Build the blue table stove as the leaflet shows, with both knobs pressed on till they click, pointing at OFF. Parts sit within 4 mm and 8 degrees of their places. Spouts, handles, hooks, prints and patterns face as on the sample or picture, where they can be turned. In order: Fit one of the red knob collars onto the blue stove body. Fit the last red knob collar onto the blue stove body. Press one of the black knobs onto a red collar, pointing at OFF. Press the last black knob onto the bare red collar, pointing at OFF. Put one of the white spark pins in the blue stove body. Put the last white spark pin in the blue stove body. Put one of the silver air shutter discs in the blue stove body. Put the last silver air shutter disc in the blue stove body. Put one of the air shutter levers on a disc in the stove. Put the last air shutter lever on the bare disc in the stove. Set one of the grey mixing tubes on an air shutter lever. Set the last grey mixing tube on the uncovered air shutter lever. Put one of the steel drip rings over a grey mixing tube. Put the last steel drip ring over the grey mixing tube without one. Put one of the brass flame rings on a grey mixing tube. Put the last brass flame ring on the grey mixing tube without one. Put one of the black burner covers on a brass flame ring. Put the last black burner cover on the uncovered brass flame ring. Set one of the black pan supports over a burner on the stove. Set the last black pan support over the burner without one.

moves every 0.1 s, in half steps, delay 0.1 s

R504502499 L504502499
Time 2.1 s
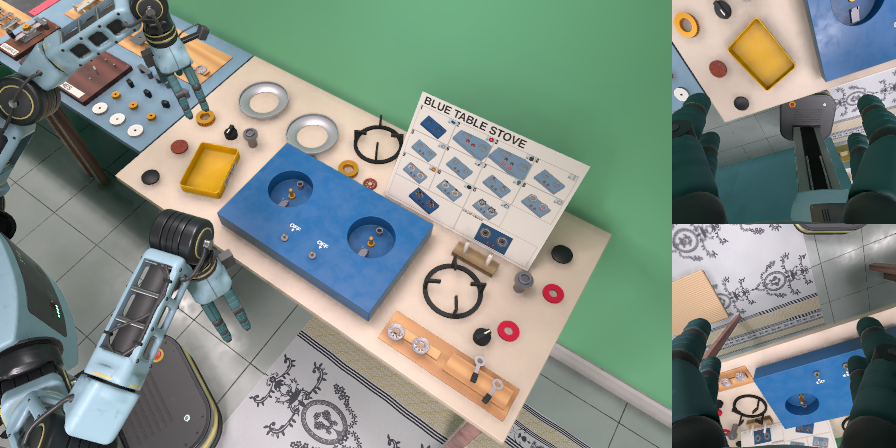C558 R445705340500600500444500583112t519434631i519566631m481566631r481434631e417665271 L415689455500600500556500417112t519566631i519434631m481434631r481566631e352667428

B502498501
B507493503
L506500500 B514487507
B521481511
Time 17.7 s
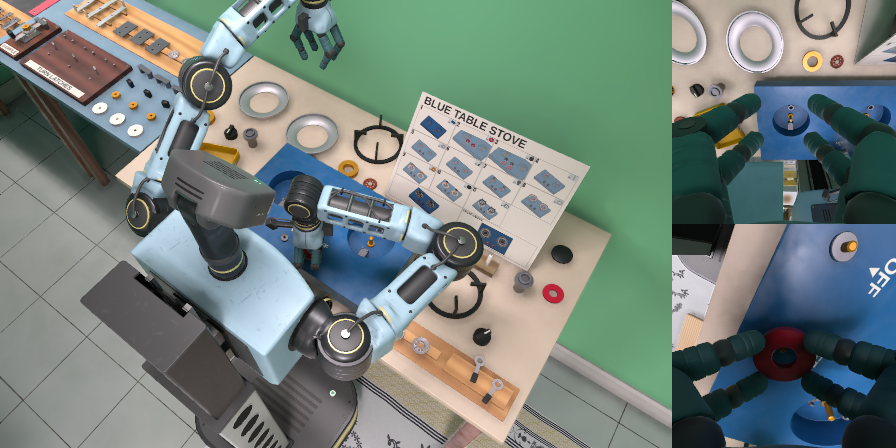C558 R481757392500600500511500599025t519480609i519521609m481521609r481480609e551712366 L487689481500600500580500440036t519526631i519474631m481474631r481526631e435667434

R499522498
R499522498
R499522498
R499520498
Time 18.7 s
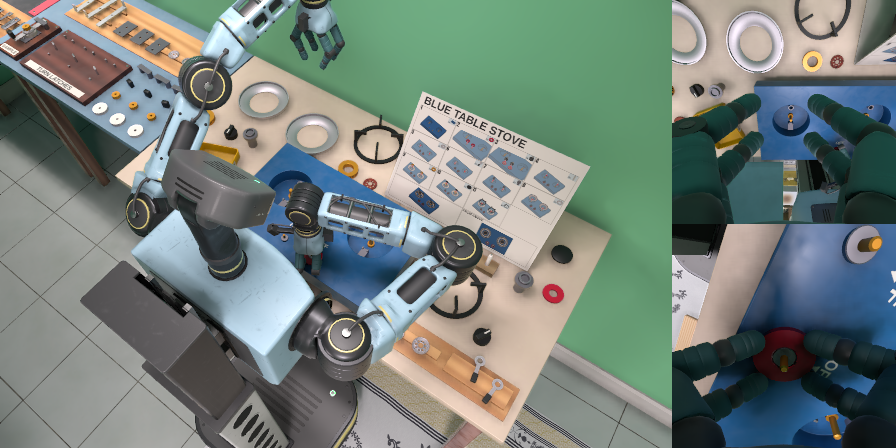C558 R481763392500600500511500599025t519480609i519521609m481521609r481480609e552715365 L487689481500600500580500440036t519526631i519474631m481474631r481526631e435667434

Rt500498500i500502500m500502500r500498500
R499500498t500496500i500504500m500504500r500496500
R499474498t500492503i500508503m500508503r500492503
R506450498
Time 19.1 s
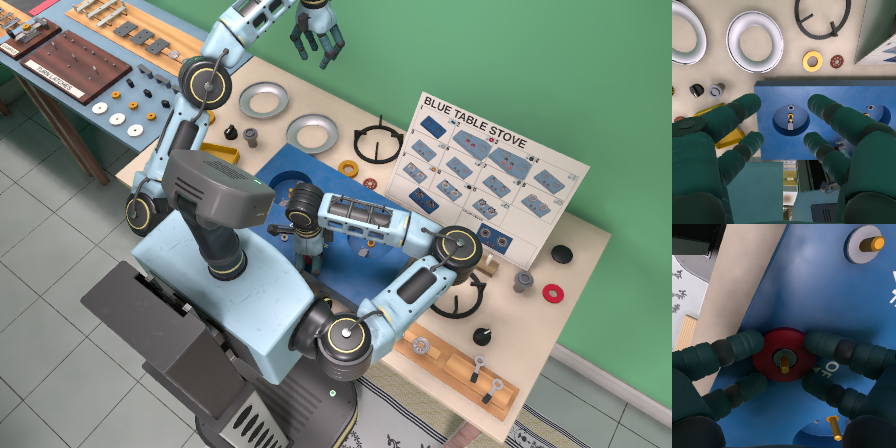C558 R481763392500600500511500599030t519477609i519523609m481523609r481477609e552714365 L487689481500600500580500440036t519526631i519474631m481474631r481526631e435667434

R541448492i500504503m500504503
R584466487500502500500
R618486481
R632500479500504500500e565500376
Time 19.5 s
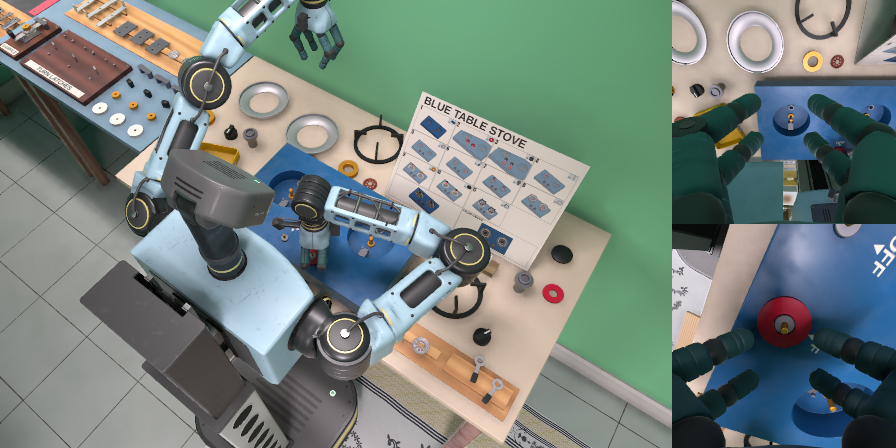C558 R489755391499600500511500599040t519472612i519528612m481528612r481472612e559712355 L487689481501600500580500440036t519526631i519474631m481474631r481526631e435667434

R635504478499504498500e556500368
R635506478499504498500e542500368
R636506480499504498500
R638508479499504498500
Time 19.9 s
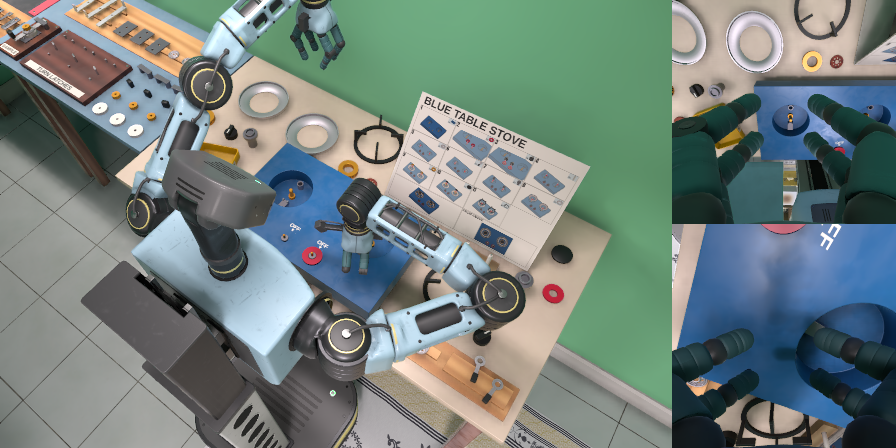C558 R513755388499600500513500599040t519472612i519528613m481528612r481472612e568712332 L487689481500600500580500440036t519526631i519474631m481474631r481526631e435666434

R638510479499504498500
R637508478499504496500
R637508478499504496500
R637508478499506496500
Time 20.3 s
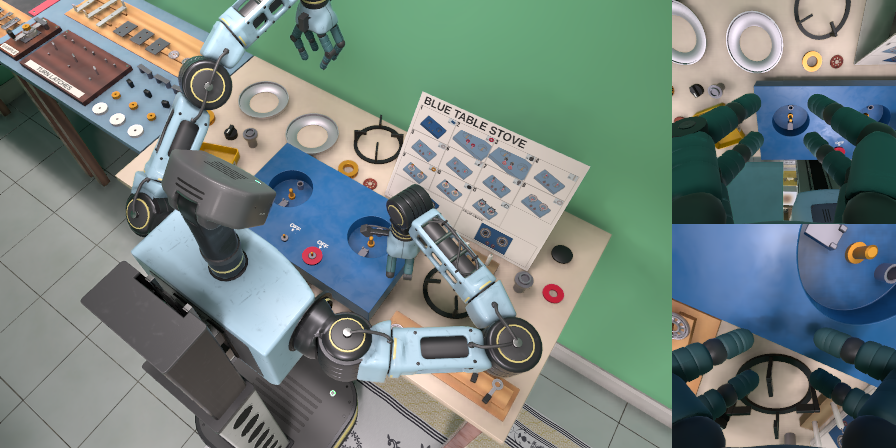C558 R537756385499600500515500599040t519472612i519528613m481528613r481472612e569713314 L487689481500600500580500440036t519526631i519474631m481474631r481526631e435666434

R638508479499506498500
R636508480
R636508480499504498500
R636508480499504498500
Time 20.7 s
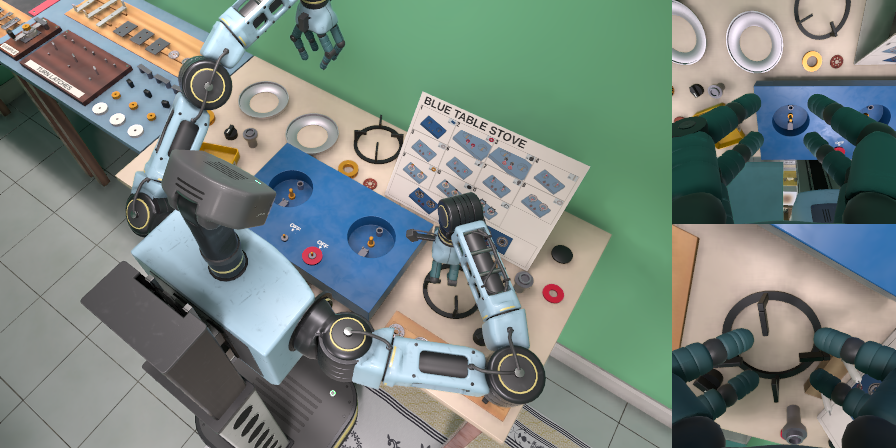C558 R558757382499600500518500598040t519472612i519528613m481528613r481472612e568713307 L487689481500600500580500440036t519526631i519474631m481474631r481526631e435666434

R638508479501506496500
R638510479e502492499
R637510478501504496500
R635510478499504498500
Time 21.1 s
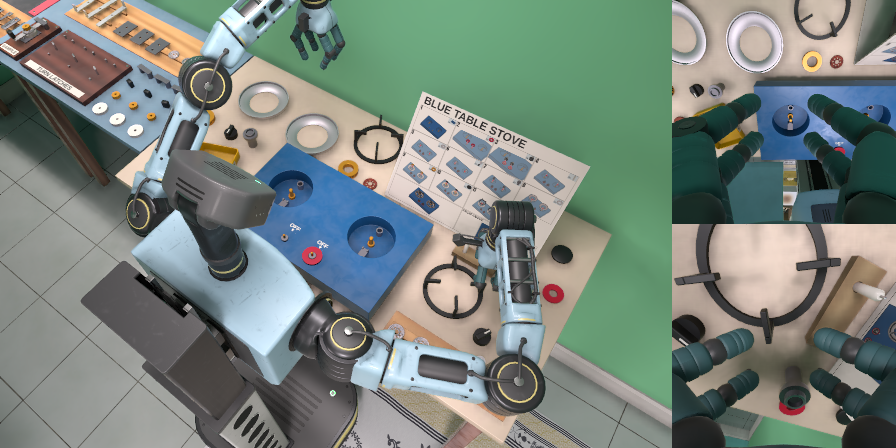C558 R584758378499600500520500598040t519472612i519528613m481528613r481472612e567712304 L487689481500600500580500440036t519526631i519474631m481474631r481526631e435666434

R635514478499504498500
R634518481499504496500
R630528482
R620540481499502496500
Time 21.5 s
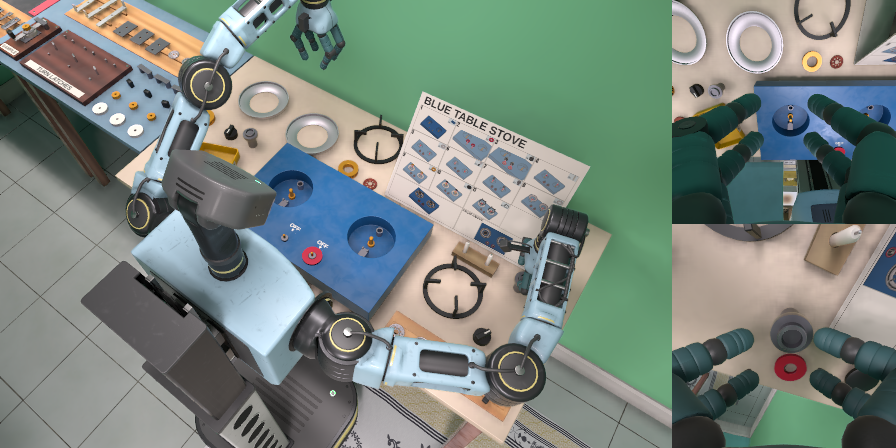C558 R608760375498600500523500597040t519472612i519528613m481528613r481472612e568713312 L487689481500600500580500440036t519526631i519474631m481474631r481526631e435666434

R583554485
R543562491
R513548496
hold
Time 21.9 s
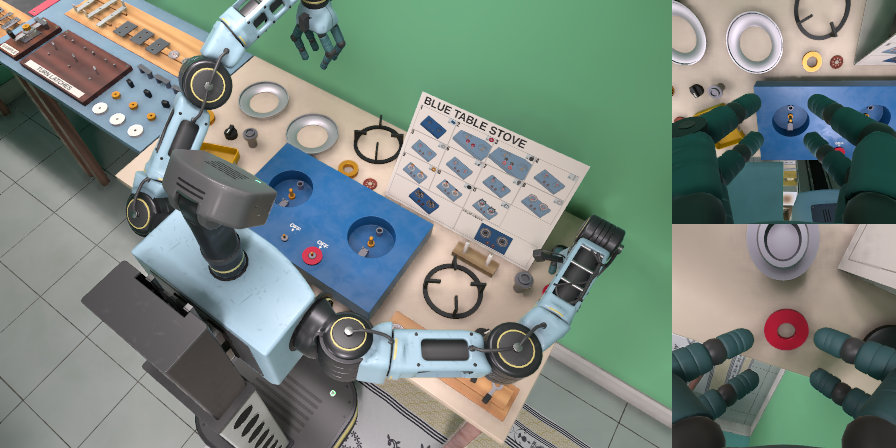C558 R622769373499600500523501597040t519472612i519528613m481528613r481472612e569716318 L488689481500600500580500440036t519526631i519474631m481474631r481526631e435666434

hold
hold
hold
hold
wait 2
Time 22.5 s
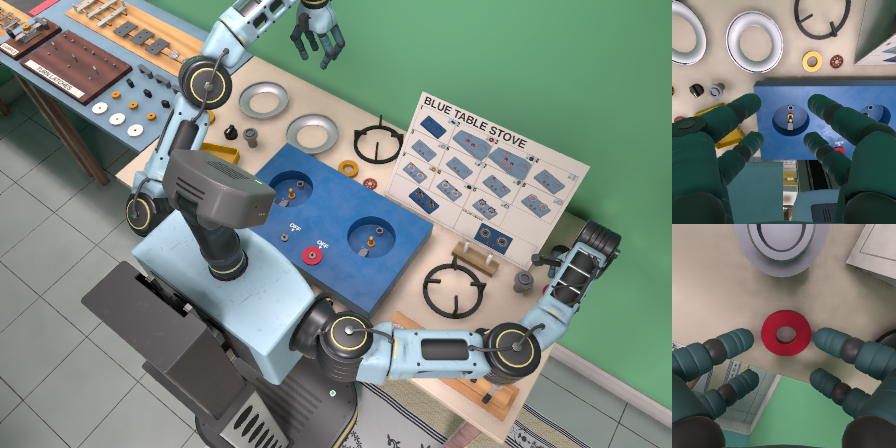C558 R622771373500600500523500597040t519472612i519528613m481528613r481472612e569716318 L487689481500600500580500440036t519526631i519474631m481474631r481526631e435666434

R496500501
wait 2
R498500499
hold
R498502499
R498514501
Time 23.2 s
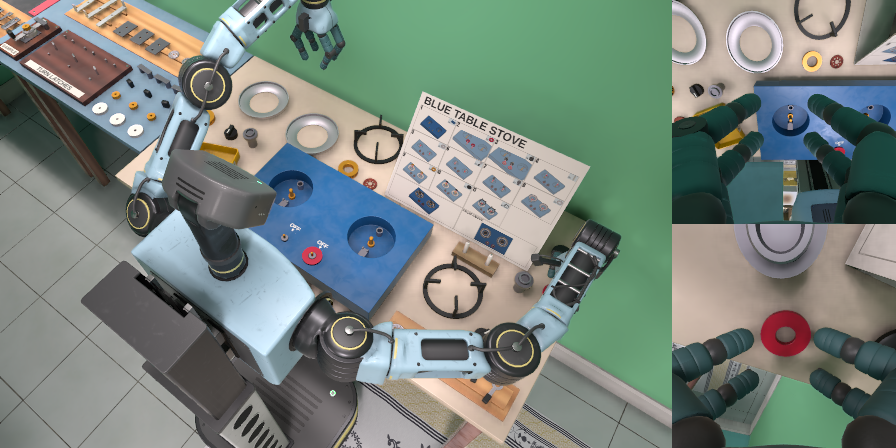C558 R622771373500600500523500597040t519472612i519528613m481528613r481472612e569716318 L487689481500600500580500440036t519526631i519474631m481474631r481526631e435666434

R496528501502502499500
R496538501
R498540501
R498530501
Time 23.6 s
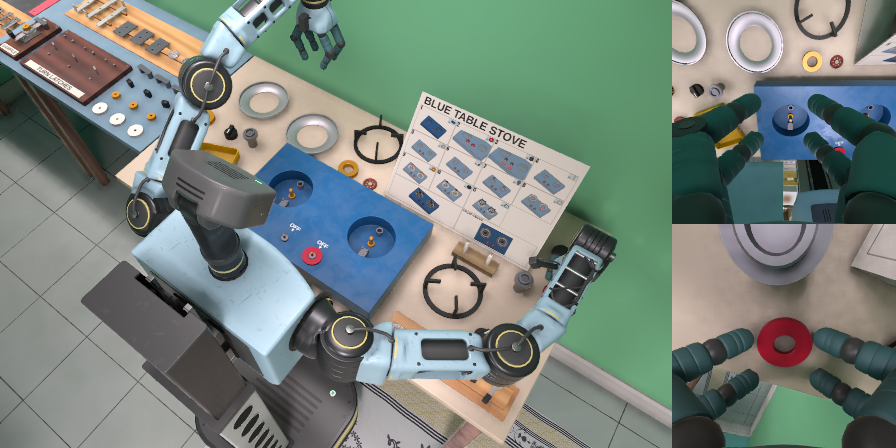C558 R622776374500600500524500597040t519472612i519528613m481528613r481472612e568718318 L487689481500600500580500440036t519526631i519474631m481474631r481526631e435666434

R498520499
hold
hold
hold
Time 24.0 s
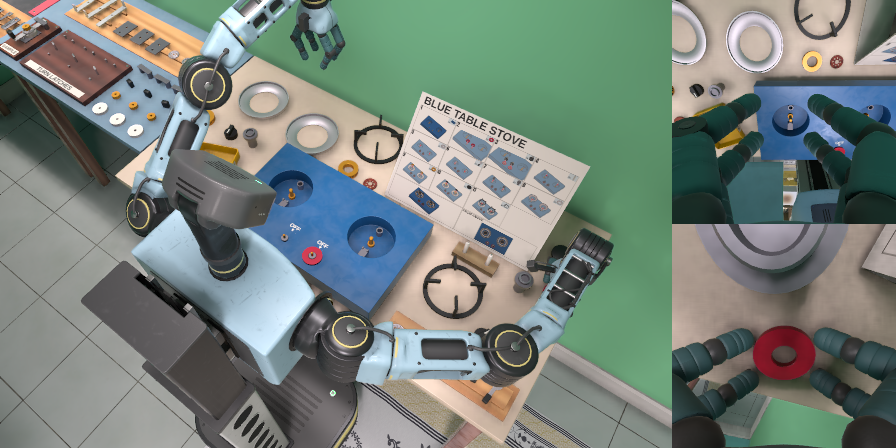C558 R622779374500600500524500597040t519472612i519528613m481528613r481472612e568719318 L487689481500600500580500440036t519526631i519474631m481474631r481526631e435666434

R498502499t500503497i500497497m500497497r500503497
R498506501498498501500
hold
Rt500504499i500497498m500497498r500504499
Rt500504500i500496499m500496499r500505500
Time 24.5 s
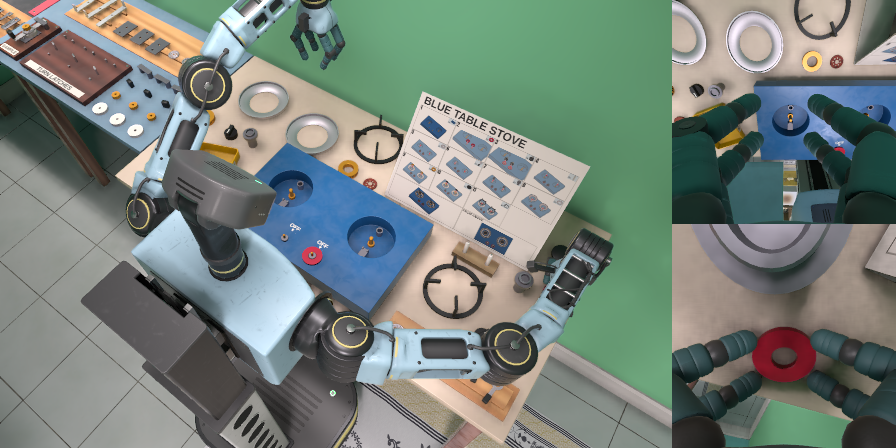C558 R622780374500600500523501597034t519475609i519525610m481525610r481475609e568719319 L487689481500600500580500440036t519526631i519474631m481474631r481526631e435666434

Rt500505500i500496500m500496500r500505500
Rt500505500i500495500m500495500r500505500
Rt500505500i500500499m500495500r500505500
Rt500500499m500499500r500505500
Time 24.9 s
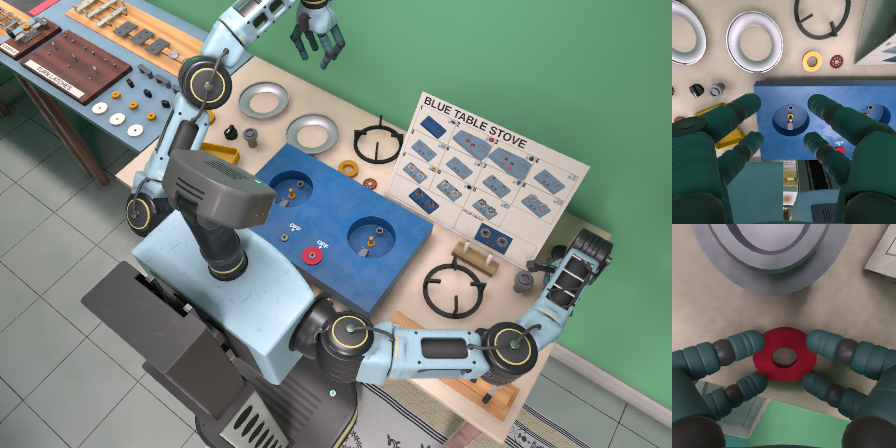C558 R622779374500600500523500597026t519480610i519522610m481521609r481479610e568719319 L487689481500600500580500440036t519526631i519474631m481474631r481526631e435666434

R498502499t500501498i500497498m500497498r500502498
Rt500503497i500493497m500494496r500505496
Rt500505497i500491496m500492495r500507495
Rt500505498i500492497m500493496r500507496
hold
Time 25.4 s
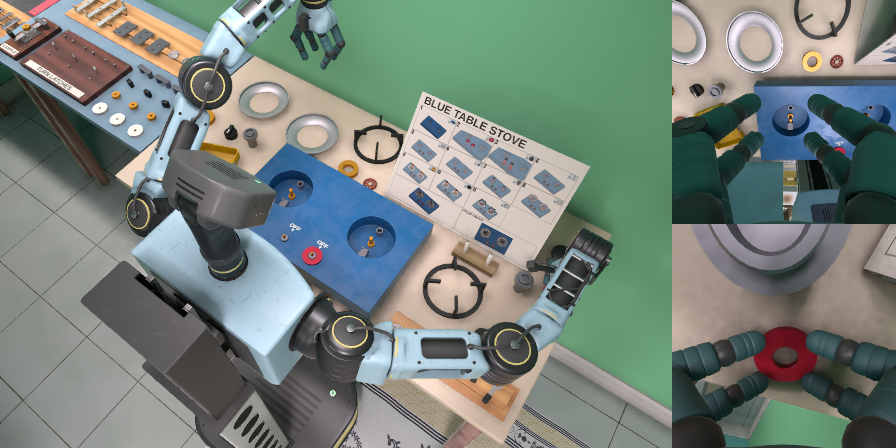C558 R622779374500600500523500597026t519480609i519522609m481521609r481480609e568719319 L487689481500600500580500440036t519526631i519474631m481474631r481526631e435666434

hold
R496476499i500492496
R492446500
R480410504499498498500e502468487
R462392507499496498500e502460480
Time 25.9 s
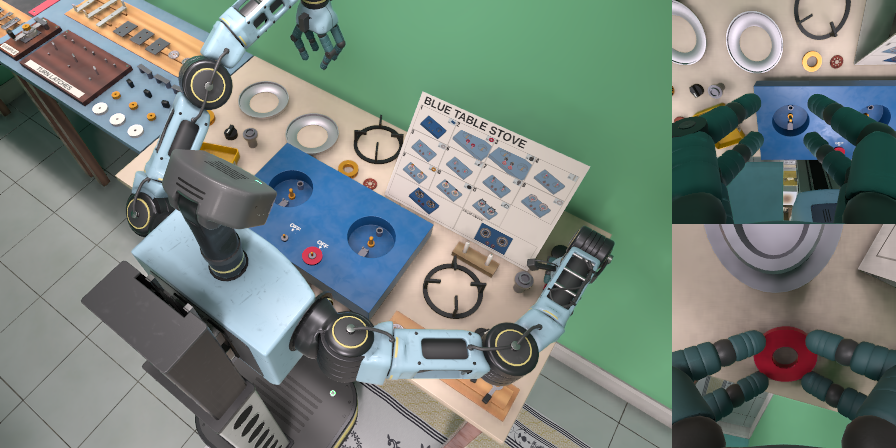C558 R621774374500600500523500597026t519480609i519522609m481521609r481480609e569717317 L488689481500600500580500440036t519526631i519474631m481474631r481526631e435666434

R433404512500494500500
R403428517500492500500
R380456524501492502500
R368474525499492502500
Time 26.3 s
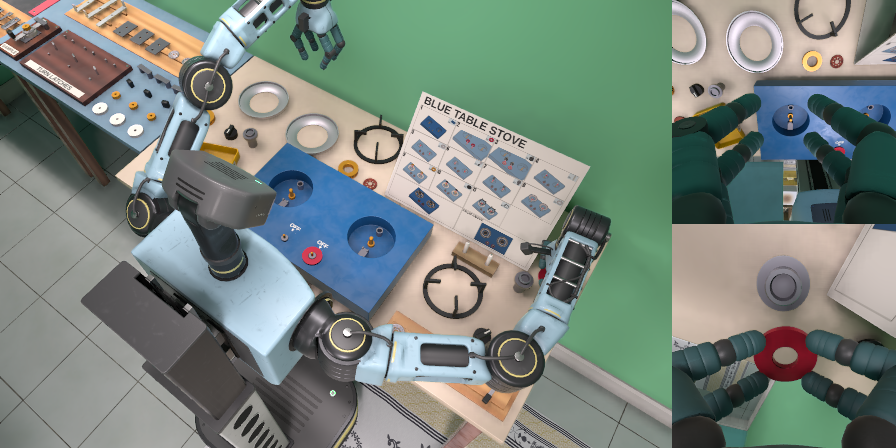C558 R612760376501600500520500598026t519480609i519522609m481521609r481480609e568713312 L487689481500600500580500440036t519526631i519474631m481474631r481526631e435667434

R364486526499492502500
R362490527499490502500
R362490527501490502500
R361490525501490502500
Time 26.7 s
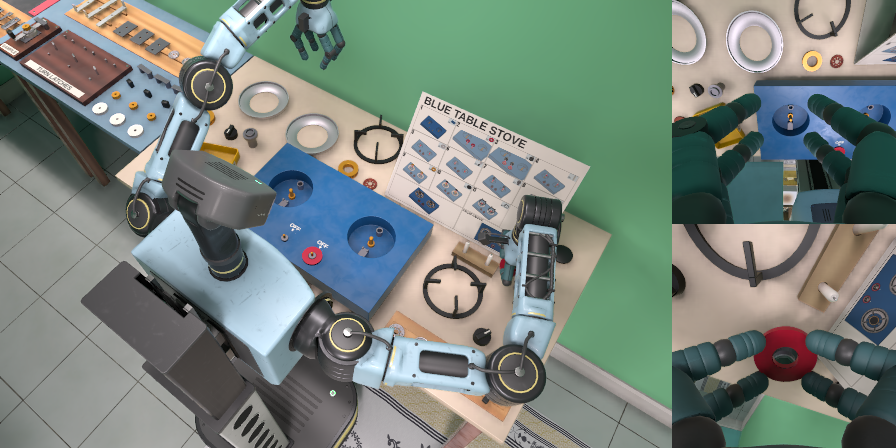C558 R586755381501600499514501599026t519480609i519522609m481521609r481480609e568712307 L487689481500600500580500440036t519526631i519474631m481474631r481526631e435667434

R361490525501490504500e504494520
R361490525499490504500e505492530
R362490527499490504500
R362492527499490502500
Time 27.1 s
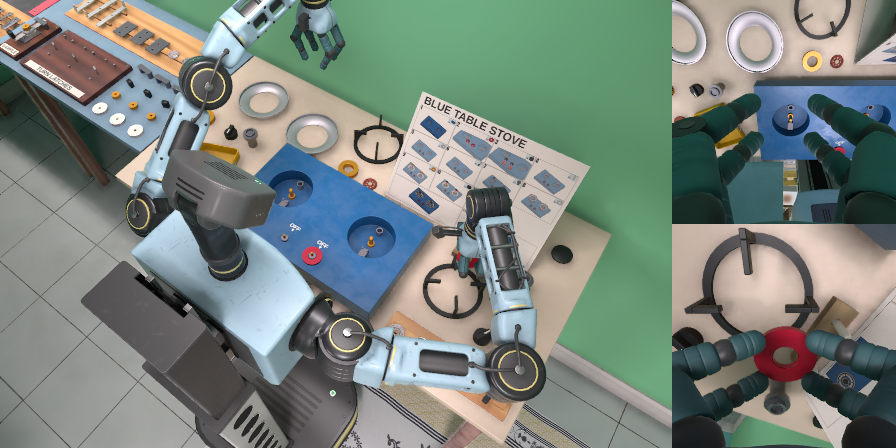C558 R563753385501600500508500600026t519480609i519522609m481521609r481480609e568712311 L487689481500600500580500440036t519526631i519474631m481474631r481526631e435666434

R362492527501488502500
R362490527501488502500
R362490527501488502500
R362490527501490502500e494492598
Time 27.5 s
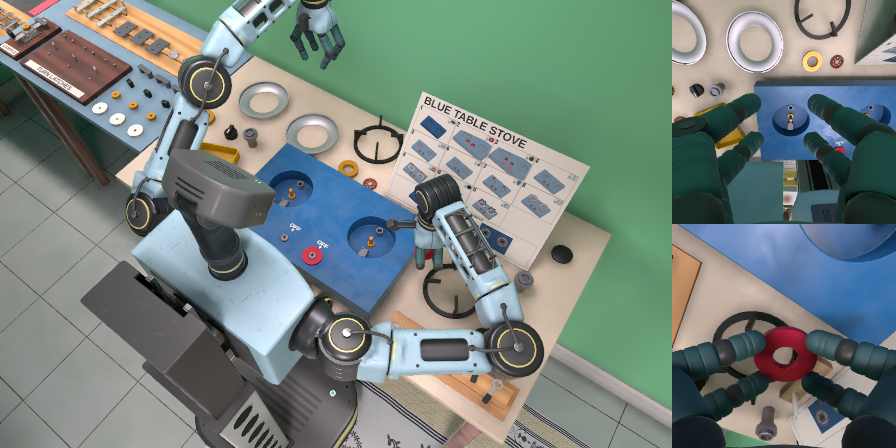C558 R542752389501600499503501600026t519480609i519522609m481521609r481480609e569712320 L487689481500600500580500440036t519526631i519474631m481474631r481526631e435666434

R362490527501490502500e485488603
R361490525501490502500e476486609
R361490525501490502500e467488614
R361490525501490502500e456488618
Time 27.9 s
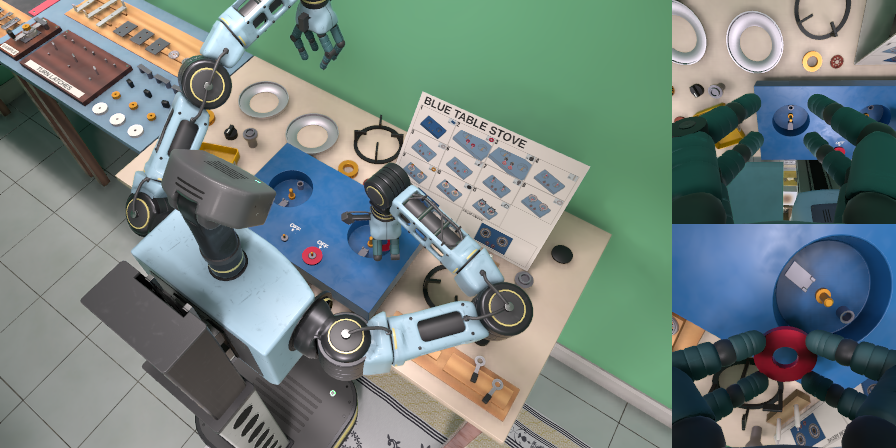C558 R516750395502600500496501600026t519480609i519522609m481521609r481480609e565710342 L487689481500600500580500440036t519526631i519474631m481474631r481526631e435666434

R361492525501490502500e443482617
R359494526499490502500
R359498526501492504500
R361504525501492504500
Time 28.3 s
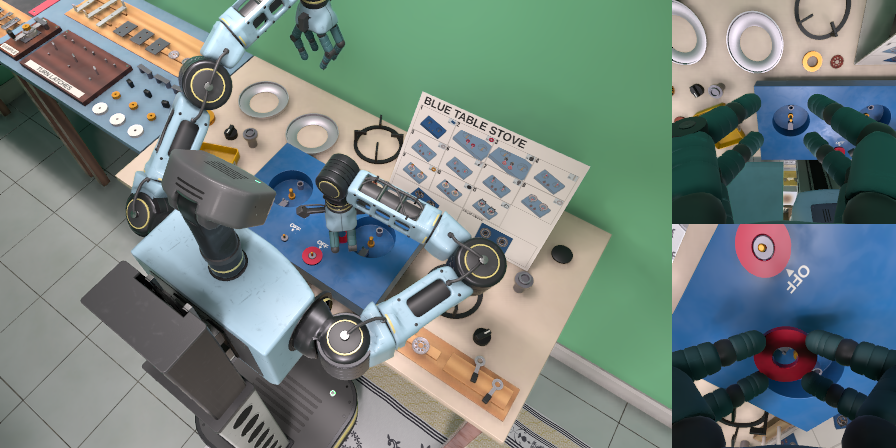C558 R493748399502600499490501600026t519480609i519522609m481521609r481480609e554706363 L487689481500600500580500440036t519526631i519474631m481474631r481526631e435667434

R365516524501492502500
R371528524501494502500t500505496i500491495m500493497r500506497
R399542518501494502500
R430548511
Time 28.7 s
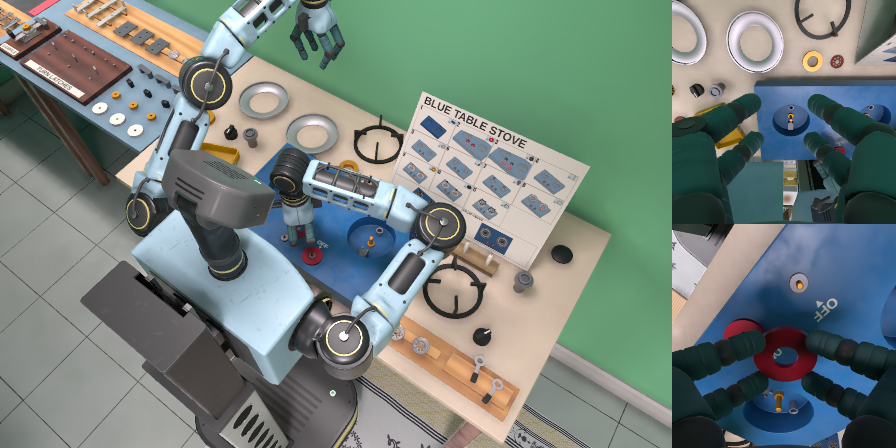C558 R473750403502600499486501599026t519480609i519522609m481521609r481480609e541706375 L487689481500600500580500440036t519526631i519474631m481474631r481526631e435667434

R464538505
R484522501
hold
hold
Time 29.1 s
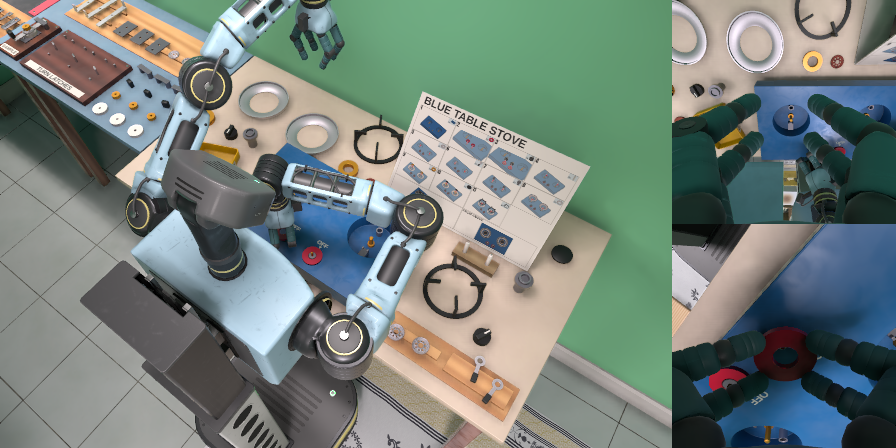C558 R464756405501600499485501599026t519480608i519522609m481521610r481480609e534709380 L487689481500600500580500440036t519526631i519474631m481474631r481526631e435667434

hold
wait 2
R501502498
hold
R501502498
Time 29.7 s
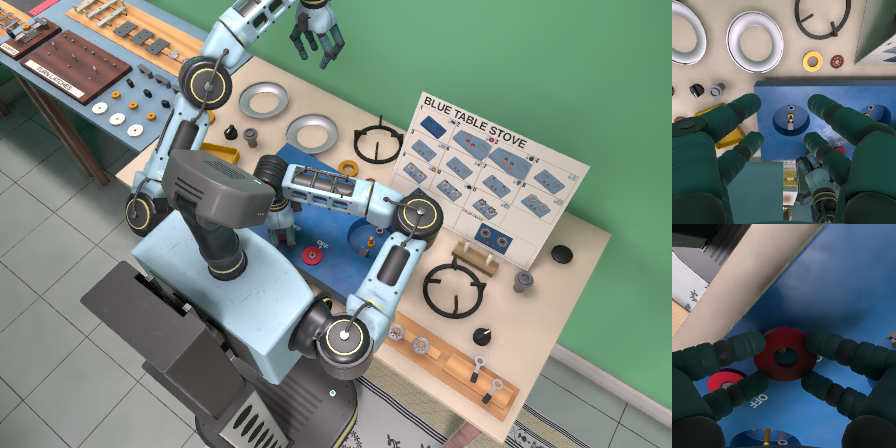C558 R464757405500600499485501599026t519480608i519522609m481521610r481480609e535709379 L487689481500600500580500440036t519526631i519474631m481474631r481526631e435667434

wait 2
R501504496
R500508494502500501500
R500514494
R501518496
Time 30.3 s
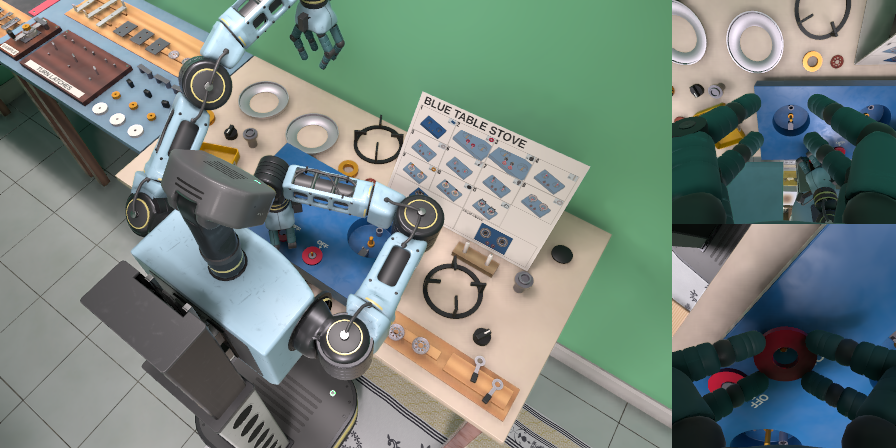C558 R464757404500600500485500599026t519480608i519522609m481521610r481480609e536709379 L487689481500600500580500440036t519526631i519474631m481474631r481526631e435667434

R501522498
R499522498
R499522498
R499518498
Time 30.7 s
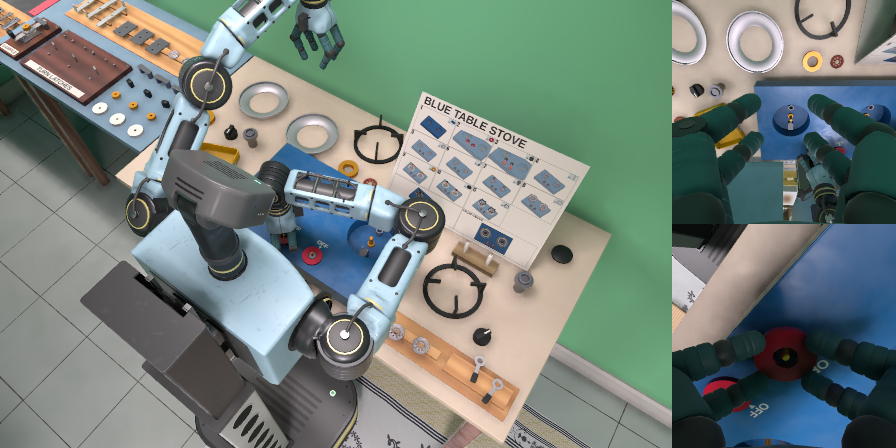C558 R464761404500600500485500599026t519480608i519522609m481521610r481480609e536711379 L487689481500600500580500440036t519526631i519474631m481474631r481526631e435667434

R499514498
hold
hold
hold
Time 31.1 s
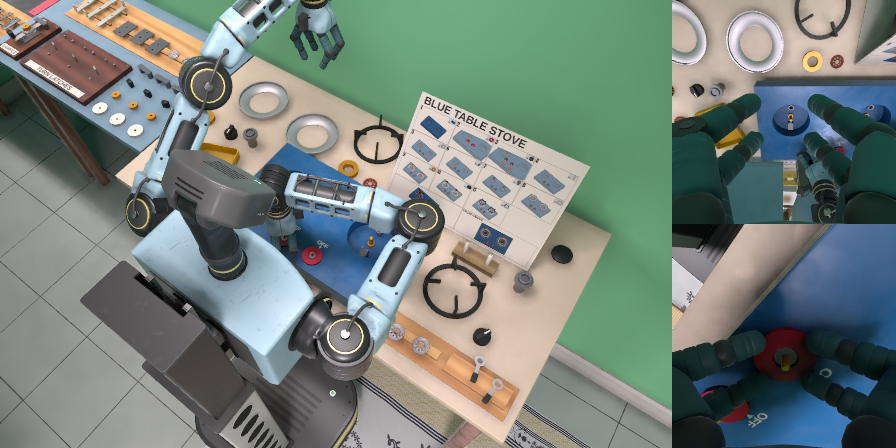C558 R464763404500600500485500599026t519480608i519522609m481521610r481480609e536712379 L487689481500600500580500440036t519526631i519474631m481474631r481526631e435667434

R499502498t500504498i500493495m500495497r500504498
R499504498t500501499i500497498m500498499r500501499
Rt500499500i500501500m500501500r500499500
R499504498t500497500i500503501m500504500r500497500
Rt500497500r500496500
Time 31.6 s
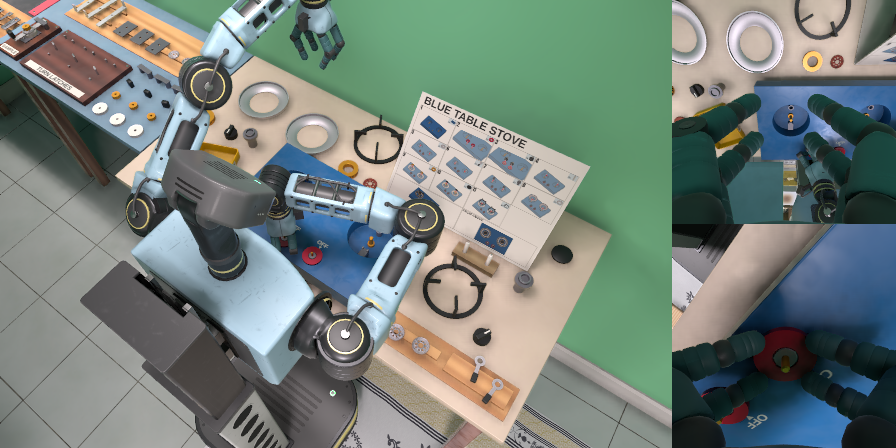C558 R464763404500600500485500599026t519480608i519522609m481521610r481480609e536712379 L487689481500600500580500440036t519526631i519474631m481474631r481526631e435667434

R501498498r500497500
R505478494i500501500r500497500
R510452493t500499501r500499500
R525430486
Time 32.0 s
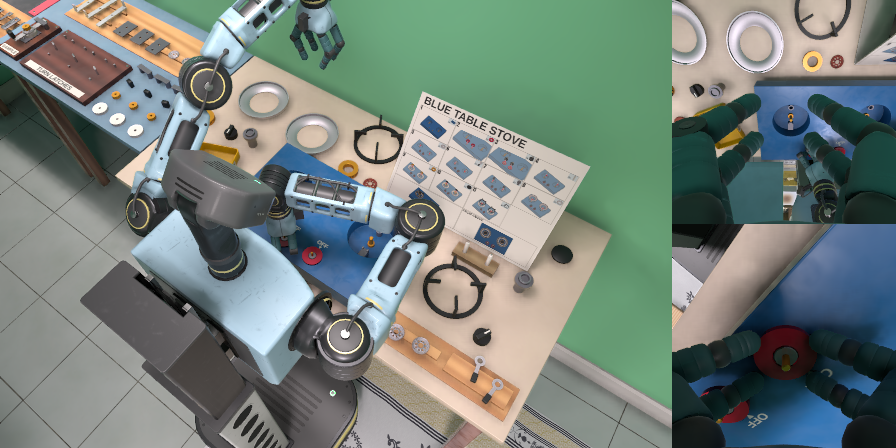C558 R464761404500600500485500599032t519477608i519525610m481525610r481476610e537710378 L487689481500600500580500440036t519526631i519474631m481474631r481526631e435667434

R538422480498500501500t500499501
R543438477
R540464480
R525486486
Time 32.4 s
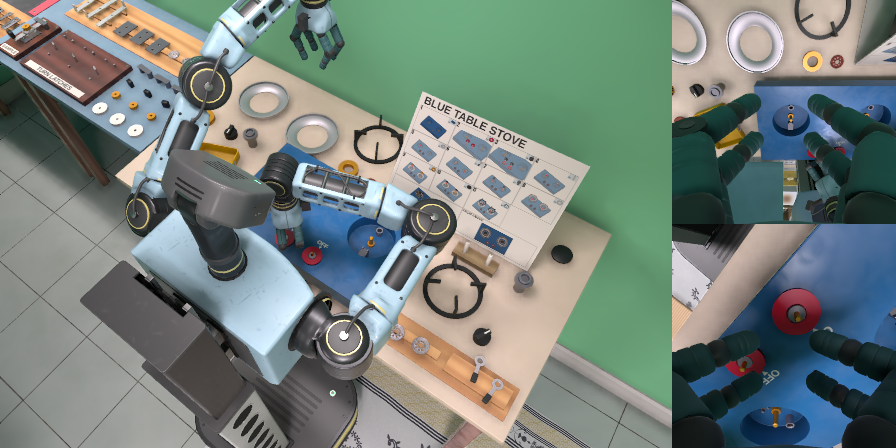C558 R471749401499600500485500599033t519476609i519525609m481525610r481476610e542706374 L487689481500600500580500440036t519526631i519474631m481474631r481526631e435667434

R512496492
R503500497
hold
hold
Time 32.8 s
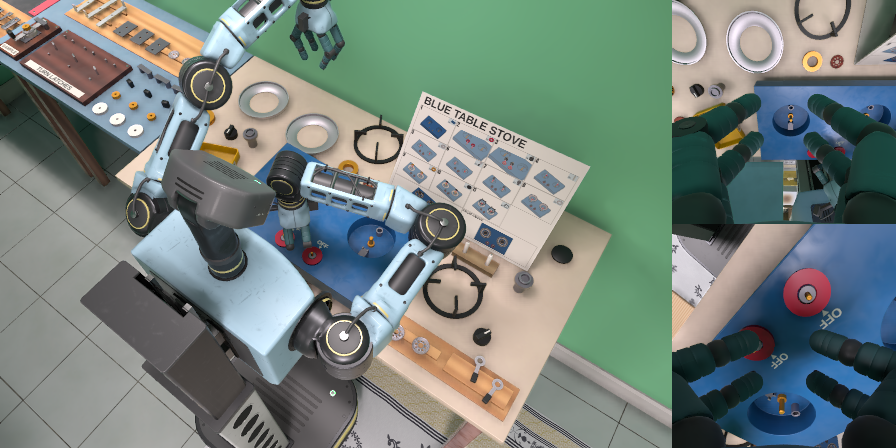C558 R473747400499600500485500599033t519476609i519525609m481525610r481476610e543706373 L487689481500600500580500440036t519526631i519474631m481474631r481526631e435667434

Rt500499500
Rt500495507i500505507m500504507r500495507
Rt500483517i500518517m500517517r500482517
Rt500469521i500532521m500532521r500467521
Rt500466515i500532516m500533516r500467516
Rt500477506i500527507m500527507r500473507
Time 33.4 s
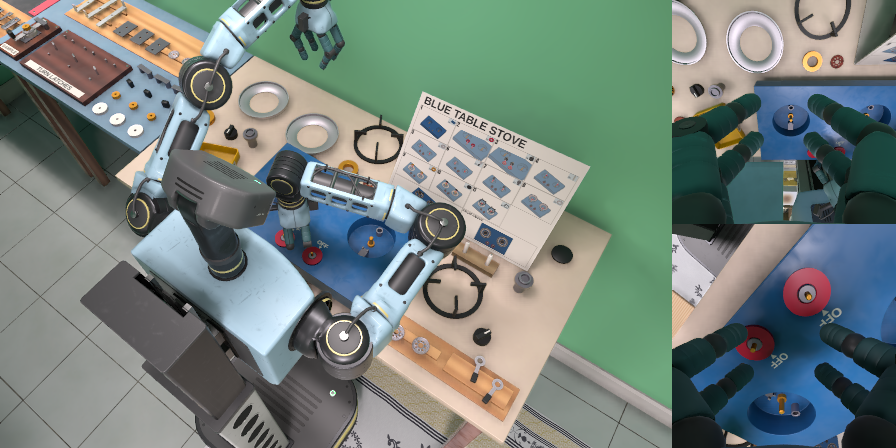C558 R473748400500600499485500599063t519460625i519539624m481539624r481461624e543706373 L487689481500600500580500440036t519526631i519474631m481474631r481526631e435667434

Rm500515501
Rt500495500
Rt500497500
R503502495t500504500i500494500m500494500r500506500
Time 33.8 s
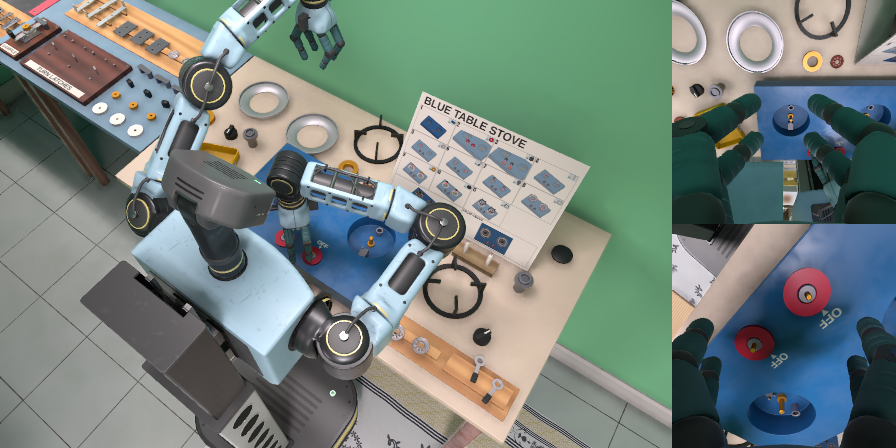C558 R473748400500600499485500599112t519435632i519566631m481566631r481434631e543706373 L487689481500600500580500440036t519526631i519474631m481474631r481526631e435667434

R521504487t500511500i500488500m500488500r500512500
R545504476500498500500i500488500e541498463
R573508464500496500500t500510499i500489499m500490499r500510499
R594510453500494500500t500510499i500489499m500490499r500510499
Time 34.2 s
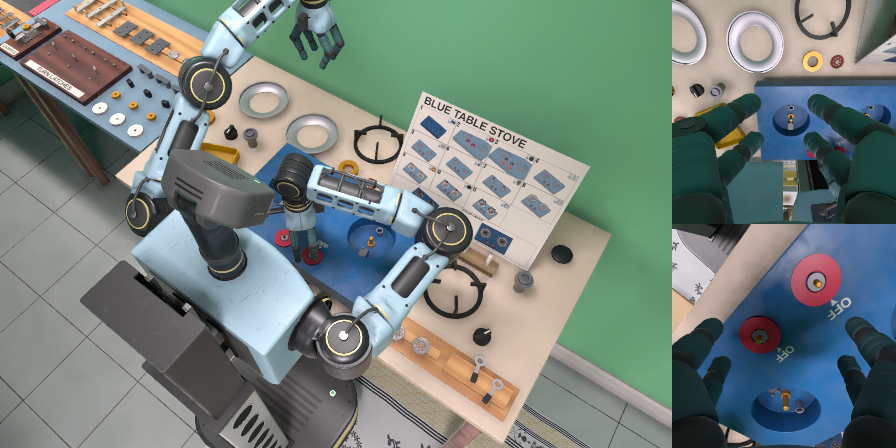C558 R480748397499600500484500599092t519446632i519554631m481554631r481446631e549706368 L487689481500600500580500440036t519526631i519474631m481474631r481526631e435667434

R607512447499494498500t500510500i500488500m500489500r500511500
R612512443499492498500t500512500i500487500m500488500r500512500
R612512443499490498500t500512500i500487500m500488500r500512500
R612512443499490498500t500511500i500488500m500488500r500512500
